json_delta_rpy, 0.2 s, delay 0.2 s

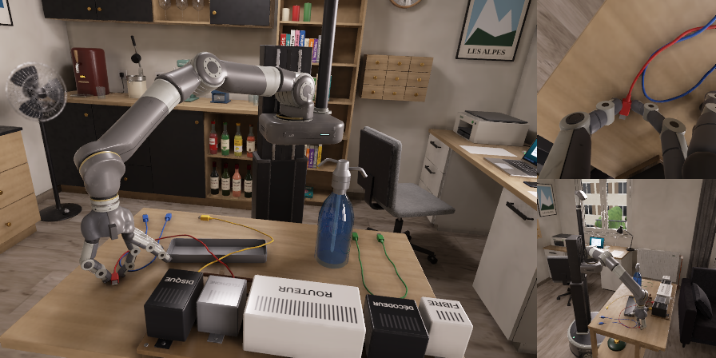R 518 -574 824, 3 -1 -100, -40 92 -2, 13, tips 0 -19 176, 30 124 158, 0 17 178, -30 124 157. Base. Camera 1277 -368 1354, -91 21 -36, 21 98 4

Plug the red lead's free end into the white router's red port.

{"arm": {"grip": 0.00, "thumb": {"thumb_x": 0.0, "thumb_y": 0.2, "thumb_z": 1.5}, "index": {"index_x": 0.0, "index_y": -4.5, "index_z": 2.8}, "middle": {"middle_x": 0.0, "middle_y": -1.0, "middle_z": 0.9}, "ring": {"ring_x": 0.0, "ring_y": -5.5, "ring_z": 3.9}}}
